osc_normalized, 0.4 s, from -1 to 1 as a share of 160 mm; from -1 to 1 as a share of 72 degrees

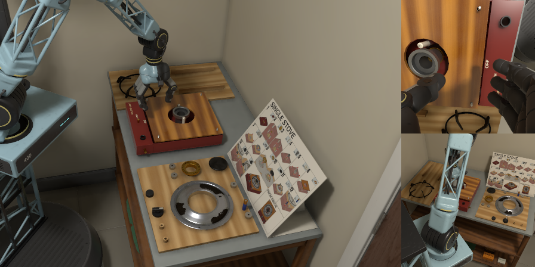R 389 446 170, 4 3 -100, -80 -60 -5, 73, tips 0 -49 176, 30 47 178, 0 47 179, -30 46 178. Base. Camera 999 -851 1247, -23 72 -65, 93 37 8

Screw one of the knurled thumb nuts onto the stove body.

[-0.004, -0.001, 0.002, 0.000, 0.000, 0.000, -0.11, 0.000, -0.055, 0.020, 0.000, 0.074, 0.005, 0.000, 0.049, 0.013, 0.000, 0.098, 0.012, 0.000, 0.000, 0.000]
